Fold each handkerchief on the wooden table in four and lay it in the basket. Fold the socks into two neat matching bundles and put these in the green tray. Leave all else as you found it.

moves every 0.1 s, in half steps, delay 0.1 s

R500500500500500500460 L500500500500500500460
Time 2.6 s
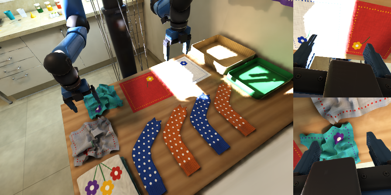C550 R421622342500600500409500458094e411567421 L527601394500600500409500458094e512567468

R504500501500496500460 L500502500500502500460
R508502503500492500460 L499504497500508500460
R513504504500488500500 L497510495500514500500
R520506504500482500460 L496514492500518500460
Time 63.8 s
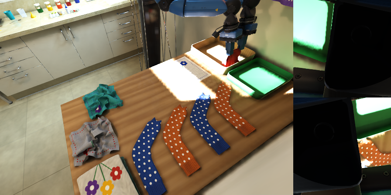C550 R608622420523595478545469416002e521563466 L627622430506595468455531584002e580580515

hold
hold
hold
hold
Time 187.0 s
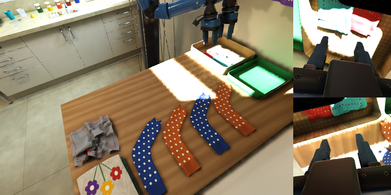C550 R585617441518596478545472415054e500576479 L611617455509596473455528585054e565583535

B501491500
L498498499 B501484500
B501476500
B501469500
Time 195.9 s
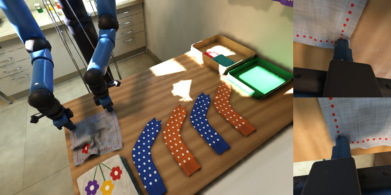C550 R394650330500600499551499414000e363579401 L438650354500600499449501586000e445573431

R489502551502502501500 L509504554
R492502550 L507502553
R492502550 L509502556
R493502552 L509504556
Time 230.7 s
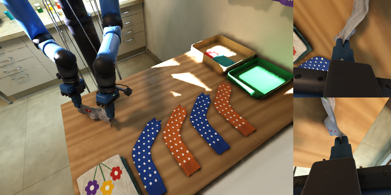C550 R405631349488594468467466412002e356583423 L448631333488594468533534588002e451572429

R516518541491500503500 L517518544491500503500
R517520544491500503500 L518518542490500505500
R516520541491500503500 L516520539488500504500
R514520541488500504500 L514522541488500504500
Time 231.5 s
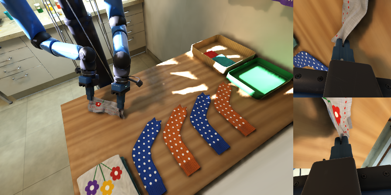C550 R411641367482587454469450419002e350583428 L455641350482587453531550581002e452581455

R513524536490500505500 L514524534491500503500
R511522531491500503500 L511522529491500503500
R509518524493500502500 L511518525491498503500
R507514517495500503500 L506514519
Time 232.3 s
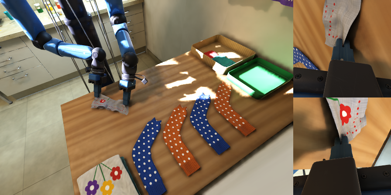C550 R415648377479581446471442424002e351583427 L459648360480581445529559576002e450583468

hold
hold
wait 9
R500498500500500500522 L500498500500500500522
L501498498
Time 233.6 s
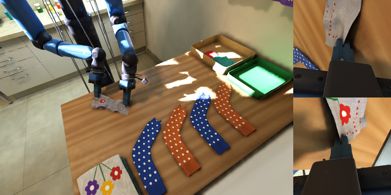C550 R415648377479581445471441424002e351583427 L459648360480581445529559576002e450583468

R498498499 L499498497
R499496497 L499498497
L498496499
R500498500 L500498500
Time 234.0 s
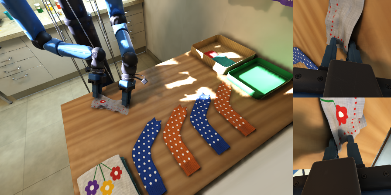C550 R415647376479581445471441425024e351583427 L459647359480581445529559576024e450583467

R500498500 L500498500
hold
R504498512504500499500 L506496515504500499500
R510494527509500497500 L510494527509500499500
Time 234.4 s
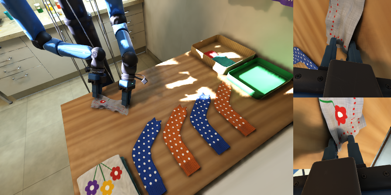C550 R415647376479581445471442424024e351583427 L459647360480581445529558576024e450583468

R513486532512500496500 L511488529512500496500
R510480527515500494500 L510480527515500492500
R507472517517500493500 L506472519517500493500
R503468509516500495500 L502468511516500495500
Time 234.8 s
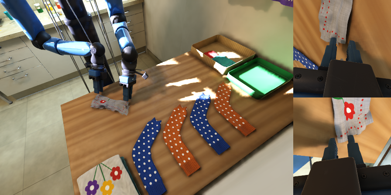C550 R417643383482587454469451419024e350583427 L461643366483587454531549581024e450583470

R501480504509500497500 L501478504509500497500
R499494502
hold
hold
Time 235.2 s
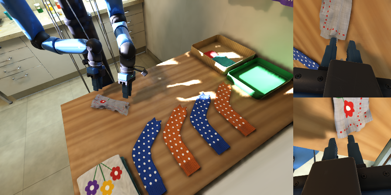C550 R417640383484590459468456416024e349583428 L461640367485590459532544584024e450583469

R503494491509500497510 L496496494509500497510
R504490480520500492518 L488492485520500492518
R505492472527500490500 L482492479527500490500
R506496468531500489500 L478496478531500489500
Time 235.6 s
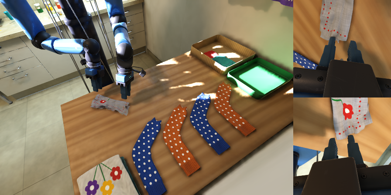C550 R418639381488594468467466412024e350583428 L460639365488594468533534588035e451583464

R505500466532500487500 L478500478534500488500
R505506466532500487500 L478504478534500488500
R504510470527498488500 L479508480529498489500
R501510477522498491500 L484510486522498491500
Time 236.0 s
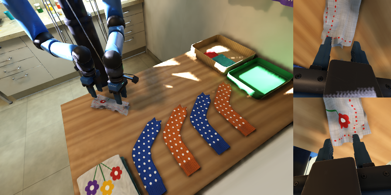C550 R419639373497600492465491407042e355583425 L455639360497600492535509593042e451579447

R502506488512500496500 L489506494512500496500
L496500499504500499500
R499500502500500500500
hold
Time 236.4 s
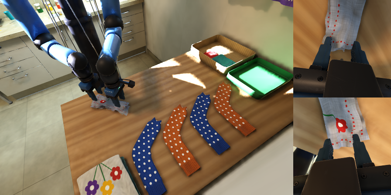C550 R420641371500600500465500406042e358583422 L453641359500600500534500594042e450576438

hold
hold
R500508500500500500505 L498508499500500500505
R500516500 L496516499500502500500
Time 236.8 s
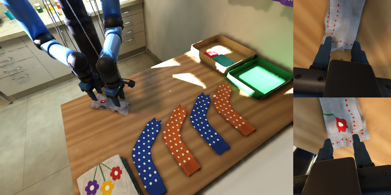C550 R420641371500600500465500406042e358583422 L453641359500600500534500594042e450576438

R498520499 L496522501
R498524499500502500500 L496524501
R497526501 L498526499
R499526502 L498524499
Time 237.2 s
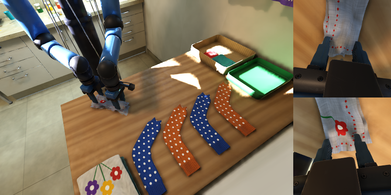C550 R419646371500600500465500406047e358583422 L452646359500600500535500594047e450576438

R500522500 L500522500
R500516500 L500518500
R500510500
R500504500500500500504 L500502500500500500504
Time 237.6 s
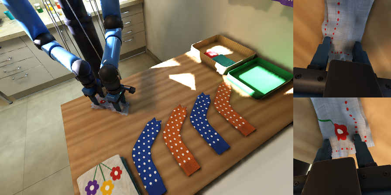C550 R419650371500600500465500407047e358583422 L452650358500600500535500594047e450576437

hold
hold
hold
R499504502500500500504 L500502500500500500504
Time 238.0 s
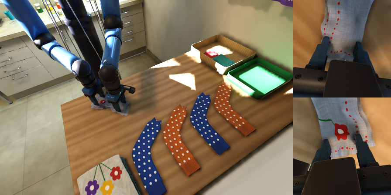C550 R419650371500600500465500407051e358583421 L452650358500600500535500594051e450575437

hold
R498504499500500500505 L501502503500500500505
hold
R499504502500500500504 L500502500500500500504
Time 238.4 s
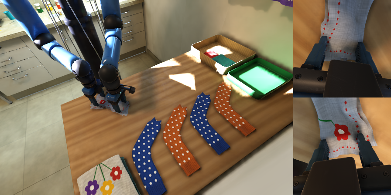C550 R419650371500600500465500407059e358583422 L452650359500600500535500594059e450576437

L500502500
R497504501501500503504 L500502500500500500504
hold
R499504502500500500505 L502502501500500500504
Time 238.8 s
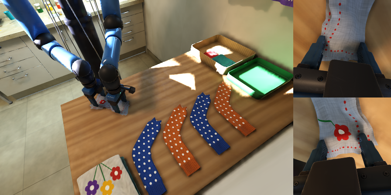C550 R419650371500600500465500407066e358583421 L452650358500600500535500594067e450576437

hold
hold
R498504499
hold
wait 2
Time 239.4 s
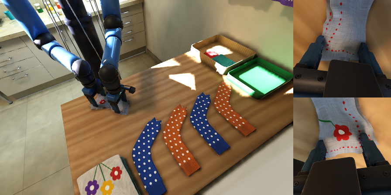C550 R419650371500600500465500407071e358583422 L452650359500600500535500594071e450576437

hold
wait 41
R498488499 L500500500
R496472499500498500490 L500496500
R493468496500492500500 L500490500
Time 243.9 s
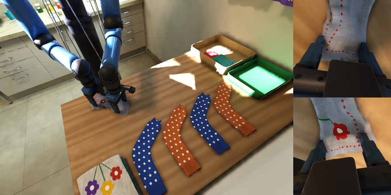C550 R419648371500600500465500406071e358583422 L452650358500600500535500594071e450576437

R488470492500484500489 L500486500
R479472482500474500500 L499482502
R469474473500468500500 L499480502500500500484
R465480465499464502500 L497480501
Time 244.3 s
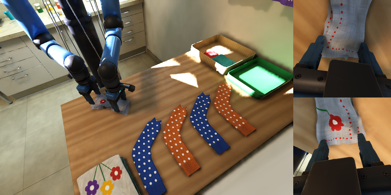C550 R415642368500600500479500402060e357583422 L452647359500600500535500594071e450576438

R465484461499464502494 L493482502
R473488461500464500500 L491482503
R480490464500462500500 L487482506500500500472
R490492467499462502500 L485486508
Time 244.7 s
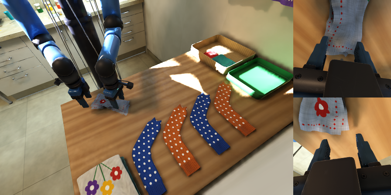C550 R409638359500600500507500400054e357583421 L450642359500600500535500594048e449576439

R496496467499464502500 L483492507
R501496465500464500500 L484496505
R504496463500464500500 L484500505
R506498462500464500500 L481502506
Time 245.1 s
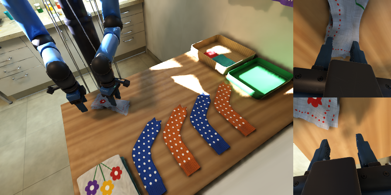C550 R408637352500600500535500406054e360582416 L447641361500600500535500594038e448577440

R507498460500464500500 L478502508
R511496461498462499500 L480500510
R513498462498462499500 L480500510500500500495
R516500465500464500500 L480502508
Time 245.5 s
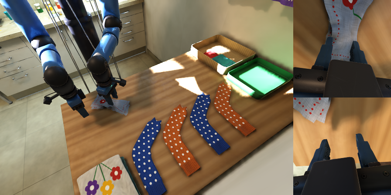C550 R410637343500600500561500420054e364580409 L442641362500600500535500594038e447578442

R519500468500464500500 L481502506
R525500470500464500500 L483504507
R530502472500466500500 L483508507
R530504479498470499500 L485508506
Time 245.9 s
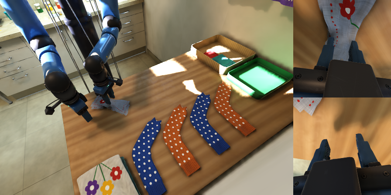C550 R415637336500600501580501440054e369578402 L438642364500600500535500594033e446578443

R527504484498476499500 L490508505
R523502489500482500500 L492506504
R518500491500486500500 L494504504
R508500496 L497502503
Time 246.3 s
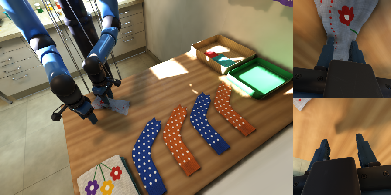C550 R421638332500600500589500455054e373575397 L436644365500600500535500594033e445578444

hold
hold
L504508499
L509516499
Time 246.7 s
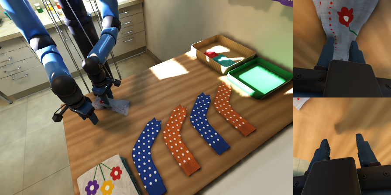C550 R421638332500600500590500457054e374575396 L436644365500600500535500594033e445578444

L509520499
L506520500
L504520501
L500518500
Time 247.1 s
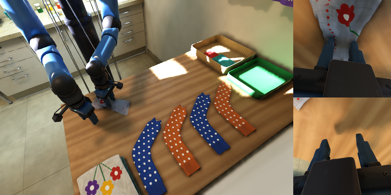C550 R421638332500600500590500456054e374575396 L438649365500600500535500594033e446578444

L500510500
L500504500500500500504
hold
hold
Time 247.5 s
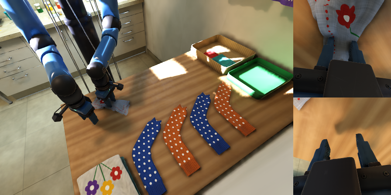C550 R421638332500600500590500456054e374575396 L438650365500600500535500594033e446578443

hold
L499504502500500500504
hold
L501504503500500500505
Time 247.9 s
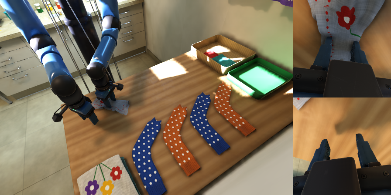C550 R421638332500600500590500456054e374575396 L437650365500600500535500594040e446578443

hold
L499504502500500500504
hold
L501504503500500500504
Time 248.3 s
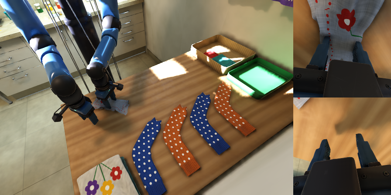C550 R421638332500600500590500456054e374575396 L437650364500600500535500594049e446578443

hold
hold
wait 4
R494498504500504500504
R487498508500510500500
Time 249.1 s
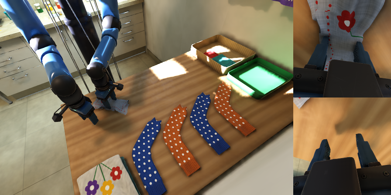C550 R421638332500600500590500456054e374575396 L437650365500600500535500594053e446578443

R478498514500518500500
R473496518500522500500 L499504502501500503500
R469494523500528500500
R468496527500532500508
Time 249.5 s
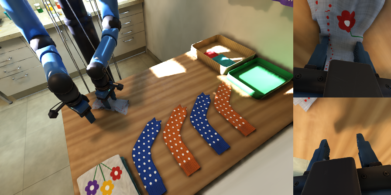C550 R417637335500600500584500446058e371577400 L437650365500600500535500594053e446578443

R470498532500534500500
R476498534500536500500
R480500535500536500500 L501504503501500503500
R483500537502536501500
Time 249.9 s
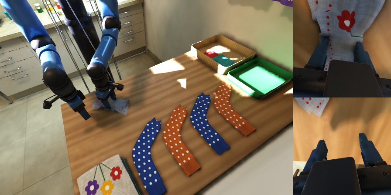C550 R410637342500600500567499426066e365580408 L437650365499600500535500594053e446578443

R485500537502536501500
R487502538500536500500
R488502536500536500500 L499504502501500503500
R489502534500536500500
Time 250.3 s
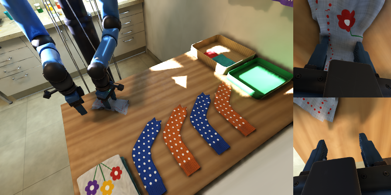C550 R407637350500600500544500410066e360582415 L437650364498600501535500594053e446578443

R490504535500536500500
R491504533502536501504
R494502532502536501500
R497504533500536500500 L499504502501500503500
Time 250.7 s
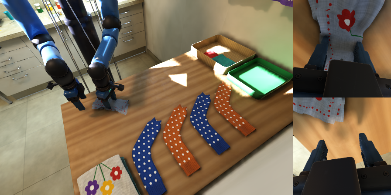C550 R404637358500600500517500401066e356583421 L437650364497600501535500594053e446578442

R505506535500536500500
R514508539500536500500
R523512539500534500500 L499504502501500503500
R530514536500532500500
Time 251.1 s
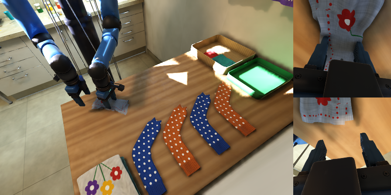C550 R405639366500600500489500401070e353583426 L437650364497600501535500594053e446578442

R533518526501528498500
R532520517501522496500
R530522510499514496500
R526522505497508495500
